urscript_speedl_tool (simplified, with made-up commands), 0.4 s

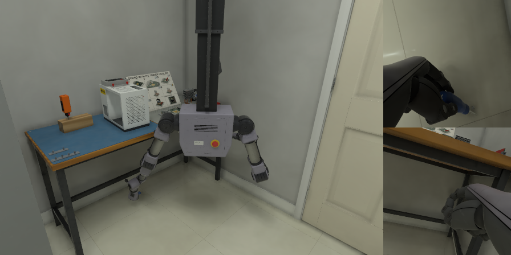R 246 800 1644, -59 79 16, -42 -47 78, 0, tips 33 78 95, 26 110 121, 5 40 64, -11 38 58, -27 36 55. L -453 1259 1591, 14 54 83, 39 -80 45, 18, tips 15 -28 124, 22 -59 126, 5 -63 125, -12 -43 56, -28 -40 51. Base. Camera 1353, 0 38 92, 100 -1 0

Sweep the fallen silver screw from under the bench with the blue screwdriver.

right: speedl(in_tool([0.000, 0.000, 0.000, 0.00, 0.00, 0.00]), a=5)
right: rq_move(255)
right: set_thumb([0.000, 0.000, 0.000])
right: set_index([0.000, 0.000, 0.000])
right: set_middle([0.000, 0.000, 0.000])
right: set_ring([0.000, 0.000, 0.000])
right: set_little([0.000, 0.000, 0.000])
left: speedl(in_tool([0.004, 0.013, -0.009, 0.00, 0.00, 0.00]), a=5)
left: rq_move(246)
left: set_thumb([0.000, 0.000, 0.000])
left: set_index([0.000, 0.000, 0.000])
left: set_middle([0.000, 0.000, 0.000])
left: set_ring([0.000, 0.000, 0.000])
left: set_little([0.000, 0.000, 0.000])
set_base([0.000, 0.000, 0.000])
